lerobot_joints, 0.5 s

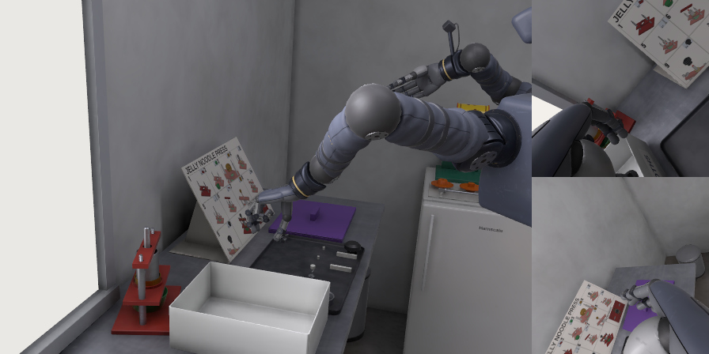R joints 95 12 -64 122 47 -99 162, 458 109 503, 38 84 -38, 81 -50 -30, 96, tips 15 -12 123, 21 106 124, 4 106 125, -13 107 122, -28 104 102. L joints 36 112 -68 130 27 -53 92, 355 546 187, 3 22 -98, -80 -58 -15, 41, tips 15 -19 124, 24 -75 125, 6 -75 126, -10 -40 66, -22 -39 60. Torso joints 848. Base. Camera -732 1150 711, 84 -46 -30, -47 -88 4
{"right_j1.pos": 94.6, "right_j2.pos": 12.0, "right_j3.pos": -63.7, "right_j4.pos": 121.9, "right_j5.pos": 47.1, "right_j6.pos": -99.1, "right_j7.pos": 162.4, "right_grip.pos": 100, "right_thumb_x.pos": 14.9, "right_thumb_y.pos": -12.1, "right_thumb_z.pos": 123.1, "right_index_x.pos": 21.1, "right_index_y.pos": 105.7, "right_index_z.pos": 124.2, "right_middle_x.pos": 3.9, "right_middle_y.pos": 106.3, "right_middle_z.pos": 125.3, "right_ring_x.pos": -12.6, "right_ring_y.pos": 106.7, "right_ring_z.pos": 121.6, "right_little_x.pos": -28.2, "right_little_y.pos": 104.4, "right_little_z.pos": 102.2, "left_j1.pos": 36.4, "left_j2.pos": 112.2, "left_j3.pos": -68.4, "left_j4.pos": 129.9, "left_j5.pos": 27.2, "left_j6.pos": -52.9, "left_j7.pos": 91.9, "left_grip.pos": 43, "left_thumb_x.pos": 14.8, "left_thumb_y.pos": -18.6, "left_thumb_z.pos": 124.4, "left_index_x.pos": 23.8, "left_index_y.pos": -75.2, "left_index_z.pos": 125.4, "left_middle_x.pos": 6.4, "left_middle_y.pos": -74.9, "left_middle_z.pos": 125.5, "left_ring_x.pos": -9.9, "left_ring_y.pos": -40.0, "left_ring_z.pos": 66.4, "left_little_x.pos": -21.5, "left_little_y.pos": -39.1, "left_little_z.pos": 59.7, "t1.pos": 848.1, "forward.pos": 0.0, "left.pos": 0.0, "turn_left.pos": 0.0}

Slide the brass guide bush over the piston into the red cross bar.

{"right_j1.pos": 94.7, "right_j2.pos": 12.0, "right_j3.pos": -63.7, "right_j4.pos": 121.9, "right_j5.pos": 47.1, "right_j6.pos": -99.1, "right_j7.pos": 162.4, "right_grip.pos": 100, "right_thumb_x.pos": 14.9, "right_thumb_y.pos": -12.0, "right_thumb_z.pos": 123.1, "right_index_x.pos": 21.1, "right_index_y.pos": 105.6, "right_index_z.pos": 124.3, "right_middle_x.pos": 3.9, "right_middle_y.pos": 106.3, "right_middle_z.pos": 125.3, "right_ring_x.pos": -12.6, "right_ring_y.pos": 106.7, "right_ring_z.pos": 121.6, "right_little_x.pos": -28.2, "right_little_y.pos": 104.3, "right_little_z.pos": 102.2, "left_j1.pos": 30.3, "left_j2.pos": 102.2, "left_j3.pos": -72.9, "left_j4.pos": 132.8, "left_j5.pos": 20.4, "left_j6.pos": -59.4, "left_j7.pos": 93.7, "left_grip.pos": 43, "left_thumb_x.pos": 15.0, "left_thumb_y.pos": -18.4, "left_thumb_z.pos": 124.4, "left_index_x.pos": 24.0, "left_index_y.pos": -74.9, "left_index_z.pos": 125.4, "left_middle_x.pos": 6.4, "left_middle_y.pos": -75.1, "left_middle_z.pos": 125.6, "left_ring_x.pos": -10.7, "left_ring_y.pos": -40.0, "left_ring_z.pos": 66.0, "left_little_x.pos": -20.8, "left_little_y.pos": -38.6, "left_little_z.pos": 59.6, "t1.pos": 848.1, "forward.pos": 0.0, "left.pos": 0.0, "turn_left.pos": 0.0}
